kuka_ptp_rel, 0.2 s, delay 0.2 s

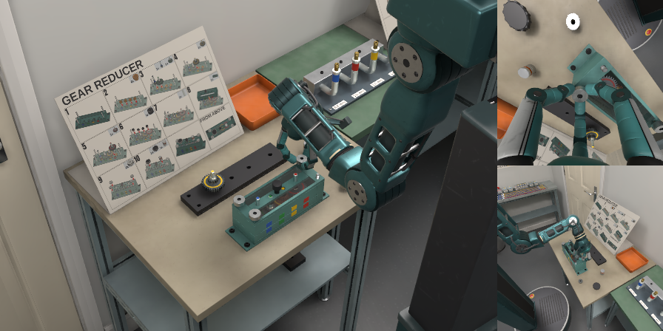R joints -4 5 99 -38 -90 -112, 435 -40 101, 0 0 -100, -37 93 0, 20, tips 0 -19 152, 16 9 152, -16 9 152. Torso joints 824. Base. Camera -499 666 1243, 61 -36 -71, -52 -85 -1

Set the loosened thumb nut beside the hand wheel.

PTP_REL {A1 3.97, A2 -2.85, A3 3.33, A4 13.45, A5 10.61, A6 -24.22}
GRIP(5.1)
SET_thumb({thumb_x 0.0, thumb_y 1.5, thumb_z -1.7})
SET_index({index_x -2.2, index_y -1.6, index_z -2.3})
SET_middle({middle_x 1.2, middle_y -1.0, middle_z -1.1})
